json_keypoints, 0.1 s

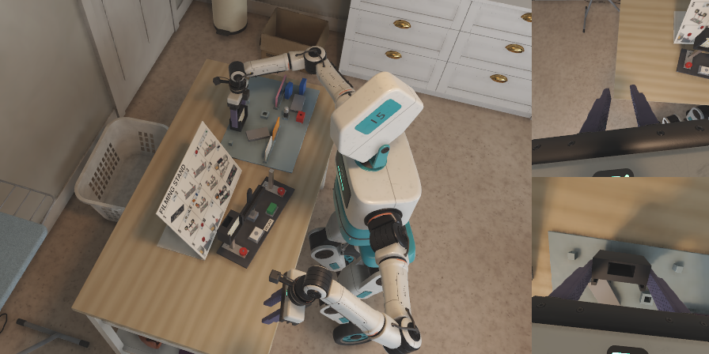R 451 -543 74, 0 0 -100, -39 -92 0, 95. L 429 428 381, 43 -8 -90, -20 -98 -1, 39. Base. Camera 507 923 1780, -7 -56 -83, -100 10 2
{"right": {"points": [450.7, -542.6, 194.1, 472.8, -489.7, 74.0, 428.3, -596.1, 74.3]}, "left": {"points": [378.3, 437.9, 488.6, 423.5, 399.4, 380.3, 435.3, 456.7, 380.7]}, "base": [0.0, 0.0, 0.000]}

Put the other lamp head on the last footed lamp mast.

{"right": {"points": [450.7, -542.7, 200.6, 470.9, -494.3, 80.5, 430.2, -591.5, 80.7]}, "left": {"points": [378.1, 437.6, 488.6, 423.3, 399.1, 380.3, 435.2, 456.4, 380.7]}, "base": [-0.2, 0.0, 0.000]}
